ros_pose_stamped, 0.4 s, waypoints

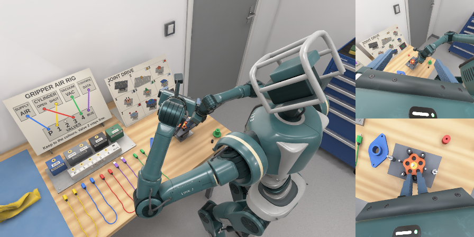R 459 48 894, 39 23 -89, 51 -86 0, 13. L 317 238 1285, 57 -69 -43, -81 -54 -21, 110. Base. Camera -155 669 1818, 53 -46 -71, -64 -76 2
right_pose: {position: {x: 0.4589, y: 0.0483, z: 0.8935}, orientation: {x: -0.937, y: -0.260, z: -0.224, w: 0.059}}
right_gripper: {position: 0.0129}
left_pose: {position: {x: 0.3169, y: 0.2384, z: 1.2849}, orientation: {x: 0.719, y: -0.447, z: 0.504, w: 0.170}}
left_gripper: {position: 0.1100}
base: {forward: 0.0000, left: 0.0000, turn_left: 0.000}

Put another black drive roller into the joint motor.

right_pose: {position: {x: 0.4589, y: 0.0484, z: 0.8923}, orientation: {x: -0.938, y: -0.260, z: -0.223, w: 0.059}}
right_gripper: {position: 0.0279}
left_pose: {position: {x: 0.3171, y: 0.2387, z: 1.2842}, orientation: {x: 0.719, y: -0.447, z: 0.504, w: 0.170}}
base: {forward: -0.0005, left: -0.0001, turn_left: 0.000}
